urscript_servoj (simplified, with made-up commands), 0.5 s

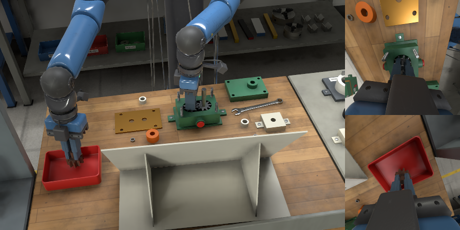R joints 11 41 42 0 -74 0, 679 -335 54, 15 -3 -99, -19 -98 0, 13. L joints -27 20 78 0 -98 -74, 506 -5 60, 0 0 -100, -98 20 0, 13. Torso joints 818. Base. Camera 1353 -45 839, -72 -1 -70, 2 100 -4
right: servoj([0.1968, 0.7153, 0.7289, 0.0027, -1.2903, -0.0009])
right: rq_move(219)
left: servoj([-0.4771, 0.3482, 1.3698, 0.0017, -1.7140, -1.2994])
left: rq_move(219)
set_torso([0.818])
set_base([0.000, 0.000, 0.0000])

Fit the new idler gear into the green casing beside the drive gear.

right: servoj([0.1974, 0.7073, 0.7419, 0.0035, -1.2890, -0.0016])
right: rq_move(173)
left: servoj([-0.4776, 0.3477, 1.3720, -0.0022, -1.7171, -1.2993])
left: rq_move(255)
set_base([0.000, 0.000, 0.0002])
